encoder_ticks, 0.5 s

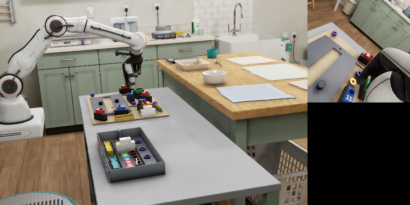R joints -3 37 74 11 91 -132, 664 158 109, -1 -1 -100, -11 99 -1, 31, tips 21 30 177, 21 103 178, 9 62 105, -14 57 94, -30 55 85. Torso joints 405. Base. Camera 334 -1938 605, 21 94 -27, 97 -23 -5
2018,2464,2885,2169,3084,548,31,21,30,177,21,103,178,9,62,105,-14,57,94,-30,55,85,405,0,0,2048

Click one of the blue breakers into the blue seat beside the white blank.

2012,2470,2888,2185,3069,547,31,21,30,177,21,103,178,9,62,105,-14,57,94,-30,56,85,405,0,0,2048
